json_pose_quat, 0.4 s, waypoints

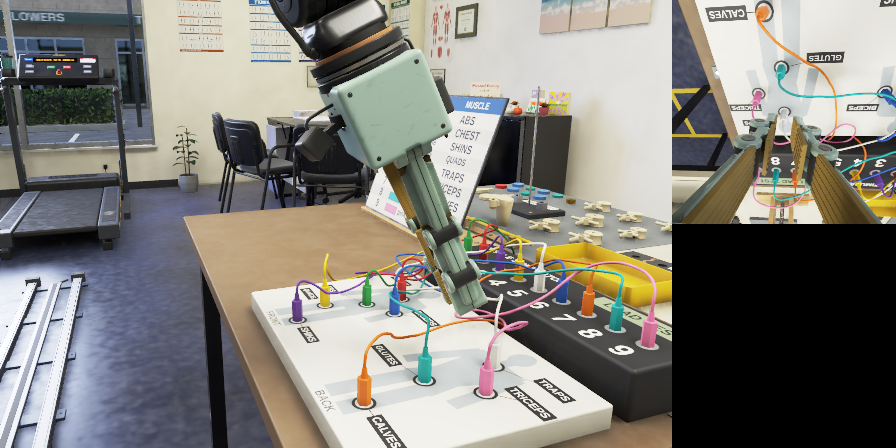R 762 -645 907, 42 -8 -90, 18 98 0, 21. Base. Camera 454 -1122 1117, 33 91 -25, 94 -34 0
{"arm": {"position": [0.762, -0.645, 0.907], "rotation": [0.220, 0.086, 0.972, -0.022], "gripper": 0.021}, "base": [0.000, 0.000, 0.000]}

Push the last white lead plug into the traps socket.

{"arm": {"position": [0.736, -0.641, 0.988], "rotation": [0.213, 0.083, 0.973, -0.016], "gripper": 0.054}}
